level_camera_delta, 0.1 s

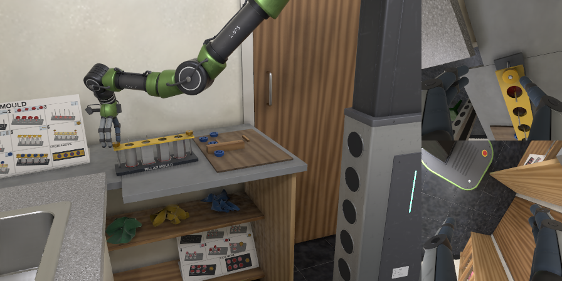R 558 480 1107, -20 95 23, -74 -30 60, 126, tips 0 -75 146, 12 74 147, -12 74 147. L -382 387 1158, -2 98 -18, 8 18 98, 90, tips 0 59 145, 12 -48 147, -12 -49 147. Base. Camera 1384, -2 33 94, 100 6 0

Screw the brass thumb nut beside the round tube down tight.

R500500500500500500500t500500500i500500500m500500500 L501486504501492501491t500501500i500512500m500511500 B500500500
